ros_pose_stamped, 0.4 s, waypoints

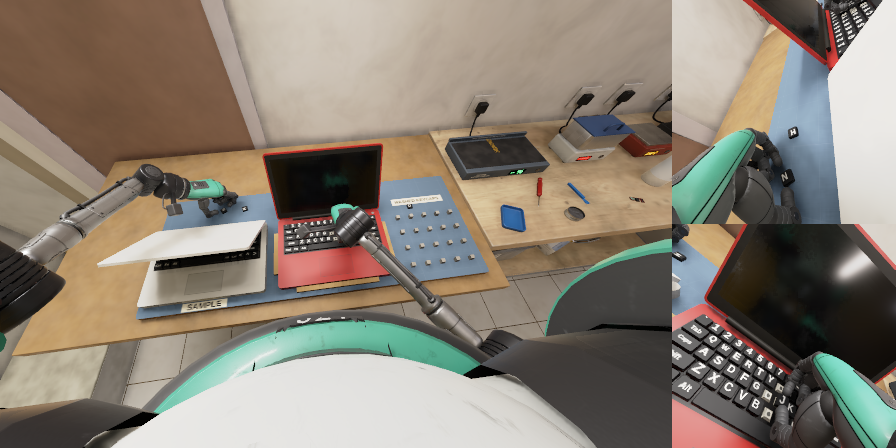R 405 -56 886, 1 -1 -100, 100 0 1, 5, tips 17 32 107, 19 60 108, 6 44 64, -10 42 58, -22 41 52. L 538 300 864, 0 0 -100, -53 85 0, 17, tips 17 -25 106, 17 -70 108, 6 -43 74, -10 -41 65, -21 -39 59. Base. Head -7 58. Camera 72 -8 1465, 53 -6 -85, -11 -99 0
right_pose: {position: {x: 0.4048, y: -0.0559, z: 0.8864}, orientation: {x: 0.706, y: 0.709, z: 0.000, w: 0.004}}
right_gripper: {position: 0.0047}
right_thumb: {thumb_x: 0.0174, thumb_y: 0.0322, thumb_z: 0.1069}
right_index: {index_x: 0.0185, index_y: 0.0595, index_z: 0.1080}
right_middle: {middle_x: 0.0063, middle_y: 0.0442, middle_z: 0.0645}
right_ring: {ring_x: -0.0105, ring_y: 0.0422, ring_z: 0.0575}
right_little: {little_x: -0.0219, little_y: 0.0413, little_z: 0.0520}
left_pose: {position: {x: 0.5382, y: 0.2997, z: 0.8643}, orientation: {x: 0.275, y: -0.962, z: -0.002, w: 0.000}}
left_gripper: {position: 0.0169}
left_thumb: {thumb_x: 0.0168, thumb_y: -0.0248, thumb_z: 0.1063}
left_index: {index_x: 0.0169, index_y: -0.0700, index_z: 0.1076}
left_middle: {middle_x: 0.0062, middle_y: -0.0435, middle_z: 0.0740}
left_ring: {ring_x: -0.0102, ring_y: -0.0406, ring_z: 0.0653}
left_little: {little_x: -0.0212, little_y: -0.0388, little_z: 0.0590}
base: {forward: 0.0000, left: 0.0000, turn_left: 0.000}
head: {pan: -0.114, tilt: 1.004}

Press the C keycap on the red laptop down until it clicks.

right_pose: {position: {x: 0.4045, y: -0.0558, z: 0.8838}, orientation: {x: 0.706, y: 0.709, z: 0.000, w: 0.004}}
right_gripper: {position: 0.0000}
right_thumb: {thumb_x: 0.0173, thumb_y: 0.0353, thumb_z: 0.1054}
right_index: {index_x: 0.0192, index_y: 0.0551, index_z: 0.1058}
right_middle: {middle_x: 0.0063, middle_y: 0.0437, middle_z: 0.0648}
right_ring: {ring_x: -0.0107, ring_y: 0.0424, ring_z: 0.0575}
right_little: {little_x: -0.0214, little_y: 0.0409, little_z: 0.0522}
left_pose: {position: {x: 0.5377, y: 0.2988, z: 0.8612}, orientation: {x: 0.275, y: -0.961, z: -0.002, w: 0.000}}
left_gripper: {position: 0.0121}
left_thumb: {thumb_x: 0.0170, thumb_y: -0.0276, thumb_z: 0.1066}
left_index: {index_x: 0.0174, index_y: -0.0648, index_z: 0.1077}
left_middle: {middle_x: 0.0067, middle_y: -0.0435, middle_z: 0.0739}
left_ring: {ring_x: -0.0102, ring_y: -0.0406, ring_z: 0.0666}
left_little: {little_x: -0.0211, little_y: -0.0398, little_z: 0.0595}
base: {forward: 0.0002, left: 0.0000, turn_left: 0.000}
head: {pan: -0.113, tilt: 1.003}
